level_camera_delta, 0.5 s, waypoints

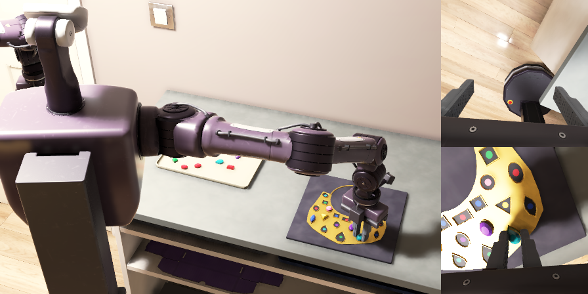R 327 1293 1227, 0 100 0, 72 0 -70, 16. L -544 1121 1566, 0 100 0, 100 0 0, 110. Base. Camera 1320, -2 63 78, 100 3 0

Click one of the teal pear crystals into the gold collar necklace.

R500497500500500500484 L502499500500500500500 B500500500
